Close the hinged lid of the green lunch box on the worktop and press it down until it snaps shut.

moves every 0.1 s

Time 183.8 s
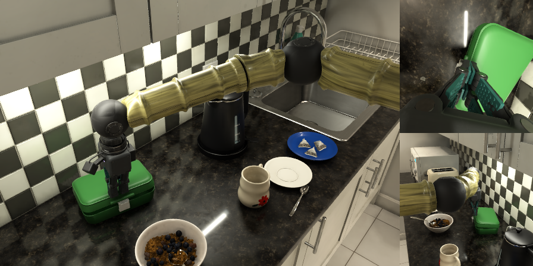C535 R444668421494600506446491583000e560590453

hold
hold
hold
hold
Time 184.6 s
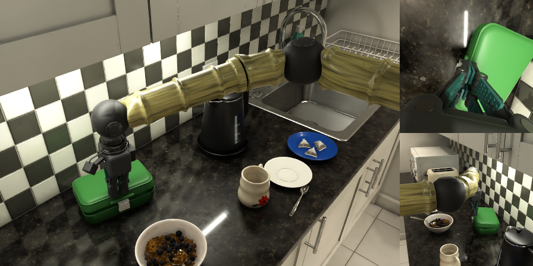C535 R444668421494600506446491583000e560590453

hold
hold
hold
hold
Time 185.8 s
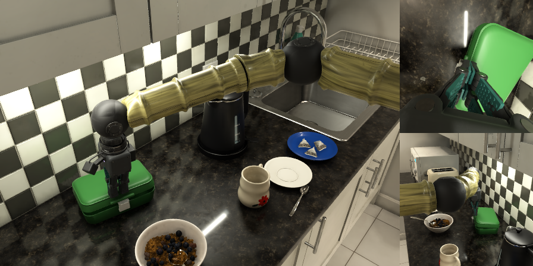C535 R444668421494600506446491583000e560590453

hold
hold
hold
hold
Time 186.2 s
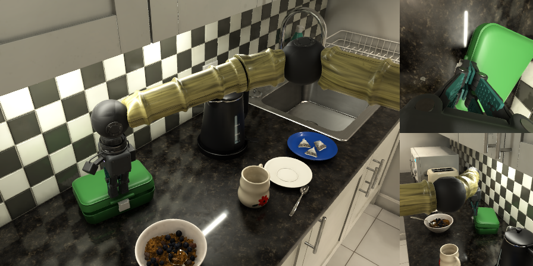C535 R444668421494600506446491583000e560590453

hold
hold
hold
hold
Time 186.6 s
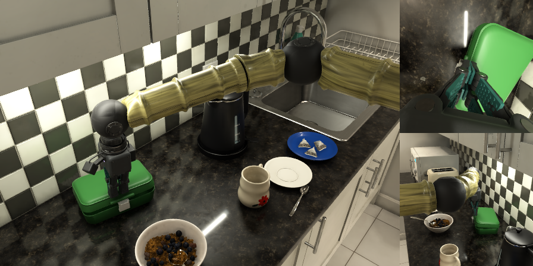C535 R444668421494600506446491583000e560590453

hold
hold
hold
hold
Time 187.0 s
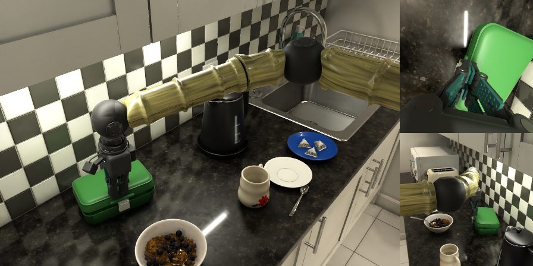C535 R444668421494600506446491583000e560590453

hold
hold
hold
hold
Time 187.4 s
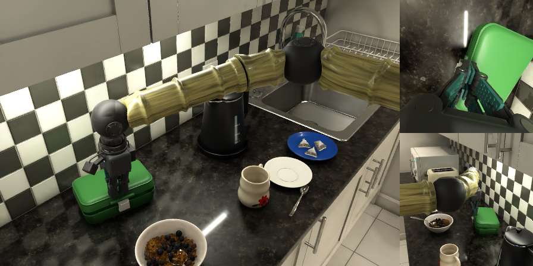C535 R444668421494600506446491583000e560590453

hold
hold
hold
hold
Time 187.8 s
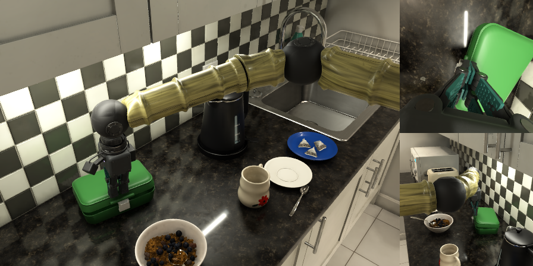C535 R444668421494600506446491583000e560590453

hold
hold
hold
hold
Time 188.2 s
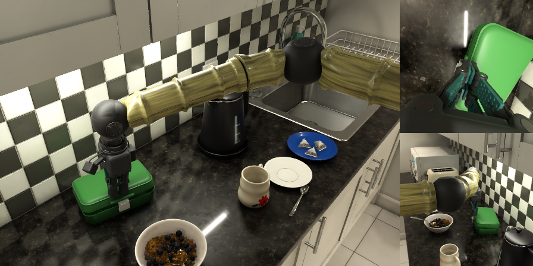C535 R444668421494600506446491583000e560590453

hold
hold
hold
hold
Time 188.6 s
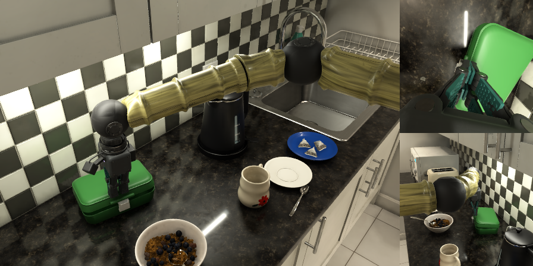C535 R444668421494600506446491583000e560590453

hold
hold
hold
hold
